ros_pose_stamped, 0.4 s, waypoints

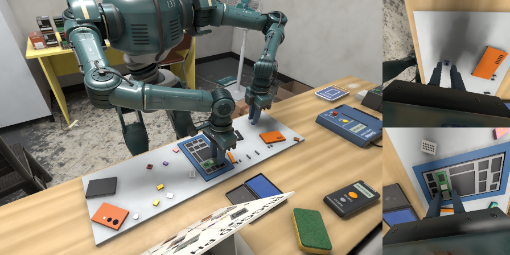R 490 20 33, 0 1 -100, -100 0 0, 25. L 395 269 40, 0 0 -100, 98 -22 0, 21. Base. Camera 869 -296 533, -68 40 -61, 51 86 -1
right_pose: {position: {x: 0.4899, y: 0.0199, z: 0.0328}, orientation: {x: -0.706, y: 0.708, z: 0.003, w: 0.002}}
right_gripper: {position: 0.0251}
left_pose: {position: {x: 0.3945, y: 0.2688, z: 0.0397}, orientation: {x: 0.781, y: 0.625, z: -0.001, w: 0.001}}
left_gripper: {position: 0.0212}
base: {forward: 0.0000, left: 0.0000, turn_left: 0.000}

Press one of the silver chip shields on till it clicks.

right_pose: {position: {x: 0.4899, y: 0.0199, z: 0.0402}, orientation: {x: -0.706, y: 0.708, z: 0.004, w: 0.002}}
right_gripper: {position: 0.0171}
left_pose: {position: {x: 0.3947, y: 0.2688, z: 0.0398}, orientation: {x: 0.781, y: 0.625, z: -0.001, w: 0.001}}
